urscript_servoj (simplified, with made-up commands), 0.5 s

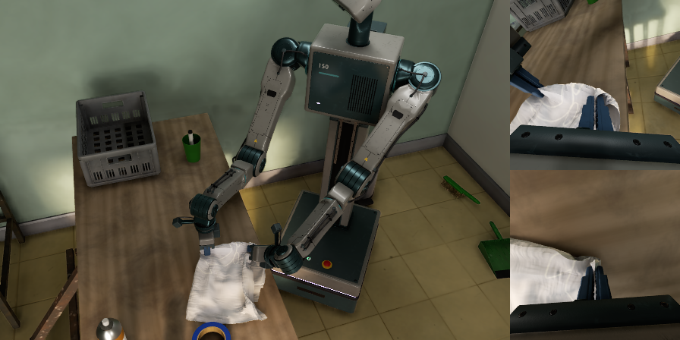R joints 41 5 68 4 -107 -122, 708 -289 31, 3 0 -100, -86 -51 -2, 3. L joints 52 -19 29 42 -95 -134, 649 -151 35, -39 -72 -57, -61 67 -43, 3. Torso joints 743. Camera 1558 217 1298, -68 -27 -68, -37 93 0
right: servoj([0.7085, 0.0829, 1.1867, 0.0615, -1.8646, -2.1374])
right: rq_move(248)
left: servoj([0.9116, -0.3327, 0.5043, 0.7375, -1.6634, -2.3384])
left: rq_move(248)
set_torso([0.743])

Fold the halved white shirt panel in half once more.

right: servoj([0.6522, 0.1051, 1.2623, 0.0897, -1.9108, -2.1309])
right: rq_move(172)
left: servoj([0.8127, -0.3339, 0.6600, 0.7175, -1.7457, -2.3060])
left: rq_move(172)
